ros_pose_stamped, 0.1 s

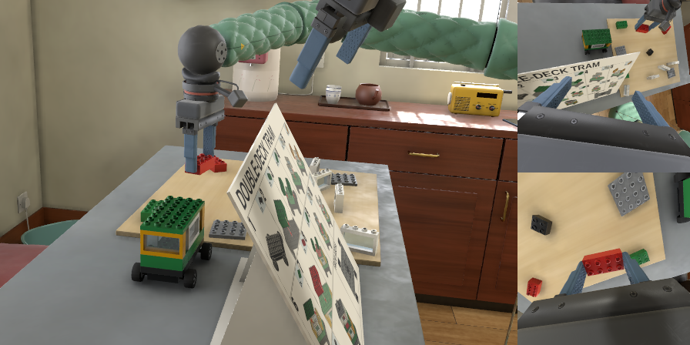R 910 -82 108, 0 0 -100, 51 86 0, 63. L 790 306 348, 26 -43 -87, -67 -73 16, 110. Base. Camera 996 1032 440, -17 -94 -30, -99 16 5
right_pose: {position: {x: 0.9102, y: -0.0815, z: 0.1079}, orientation: {x: -0.264, y: -0.964, z: 0.002, w: 0.001}}
right_gripper: {position: 0.0625}
left_pose: {position: {x: 0.7897, y: 0.3060, z: 0.3485}, orientation: {x: 0.908, y: -0.331, z: 0.200, w: 0.161}}
left_gripper: {position: 0.1100}
base: {forward: 0.0000, left: 0.0000, turn_left: 0.000}

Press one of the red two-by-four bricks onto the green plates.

right_pose: {position: {x: 0.9197, y: -0.0168, z: 0.1180}, orientation: {x: -0.235, y: -0.972, z: 0.000, w: -0.002}}
right_gripper: {position: 0.0498}
left_pose: {position: {x: 0.7893, y: 0.3059, z: 0.3484}, orientation: {x: 0.908, y: -0.331, z: 0.200, w: 0.161}}
